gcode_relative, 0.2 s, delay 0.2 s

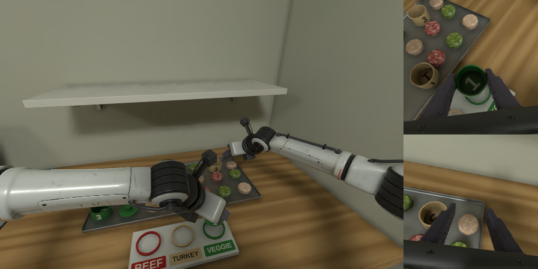R 766 -314 73, 77 3 -64, 4 -100 0, 60. L 496 -145 73, 41 -46 -79, -75 -66 -1, 59. Base. Camera 160 -23 466, 88 -22 -41, -24 -97 0

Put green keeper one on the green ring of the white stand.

T2 G91 G1 X0.2 Y-0.1 Z-0.4 A-0.2 B0.2 C-0.1 S56.3
